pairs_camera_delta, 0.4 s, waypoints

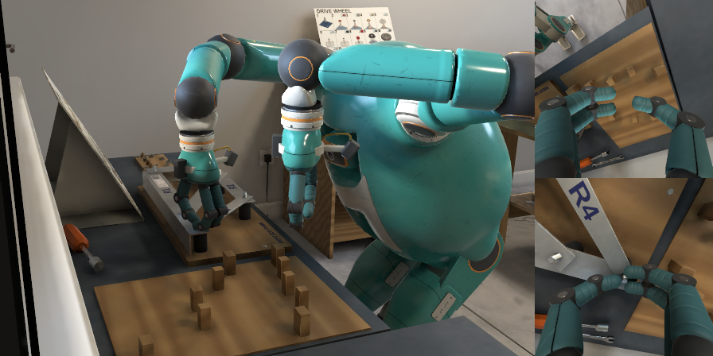R -122 88 1217, -1 95 30, 68 23 -70, 2, tips 0 -12 129, 12 8 130, -12 8 131. L 47 66 1014, -1 95 31, -15 30 -94, 19, tips 0 19 129, 12 -18 131, -12 -17 130. Base. Camera 504, 1 -95 -30

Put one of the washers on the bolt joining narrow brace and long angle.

R: position x=+0 y=+1 z=+0 rotation rx=+0.0 ry=+0.5 rz=+0.2 grip=+1 thumb thumb_x=+0 thumb_y=-1 thumb_z=+0 index index_x=+0 index_y=+3 index_z=+0 middle middle_x=+0 middle_y=+3 middle_z=+0 | L: position x=+0 y=+0 z=+0 grip=-1 thumb thumb_x=+0 thumb_y=+0 thumb_z=+0 index index_x=+0 index_y=+0 index_z=+0 middle middle_x=+0 middle_y=-1 middle_z=+0 | base forward=+0 left=+0 turn_left=+0.0
